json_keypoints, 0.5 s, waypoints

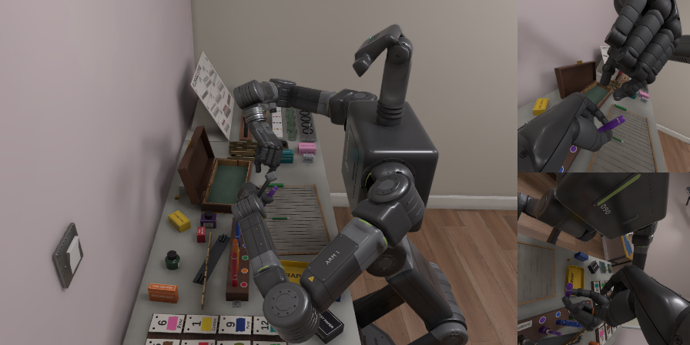R 307 -61 277, 21 33 -92, -76 64 6, 11, tips 15 28 124, 15 65 126, 6 43 74, -10 40 66, -21 39 60. L 296 -65 180, -55 -57 -61, -66 75 -10, 2, tips 15 -34 124, 16 -58 125, 7 -45 62, -10 -43 56, -22 -42 51. Base. Camera 310 999 980, 1 -83 -56, -100 -2 2
{"right": {"points": [282.7, -101.1, 387.2, 319.3, -70.9, 275.8, 295.6, -51.0, 277.8], "thumb": [14.7, 28.2, 124.3], "index": [15.1, 65.1, 125.6], "middle": [6.3, 43.3, 74.2], "ring": [-9.9, 40.4, 66.3], "little": [-21.5, 39.3, 59.7]}, "left": {"points": [362.4, 3.2, 253.8, 289.0, -56.4, 179.0, 303.7, -73.1, 181.2], "thumb": [15.3, -34.3, 124.0], "index": [15.8, -58.1, 125.1], "middle": [6.6, -45.1, 62.4], "ring": [-10.1, -43.2, 55.6], "little": [-22.0, -41.6, 50.6]}, "base": [0.0, 0.0, 0.000]}

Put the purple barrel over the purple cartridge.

{"right": {"points": [260.9, -82.3, 379.1, 302.9, -50.2, 270.3, 277.6, -31.9, 270.3], "thumb": [14.6, 28.7, 124.4], "index": [14.9, 65.4, 125.6], "middle": [6.2, 43.4, 74.7], "ring": [-9.9, 40.6, 66.2], "little": [-21.3, 39.3, 59.7]}, "left": {"points": [377.4, 76.9, 258.8, 303.4, -7.7, 215.6, 319.6, -19.5, 215.6], "thumb": [17.1, -50.3, 118.3], "index": [18.7, -42.8, 119.1], "middle": [6.6, -45.2, 62.4], "ring": [-10.2, -43.4, 55.5], "little": [-21.2, -40.8, 51.0]}}
